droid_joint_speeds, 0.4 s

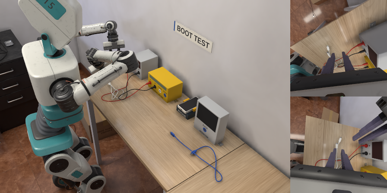R joints 104 -5 -104 108 -110 63 27, 358 167 85, 34 33 -88, 93 1 37, 20. L joints 61 57 -53 97 -81 93 115, 450 241 88, -8 -41 -91, 98 -20 0, 30. Torso joints 332. Base. Camera -68 -1217 1109, 34 69 -63, 90 -44 0

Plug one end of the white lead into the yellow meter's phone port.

[-0.06, -0.11, -0.11, -0.11, -0.03, -0.07, -0.30, 0.84, 0.00, 0.00, 0.00, 0.00, 0.00, 0.00, 0.00, 0.76, 0.000, 0.000, 0.000, 0.000]
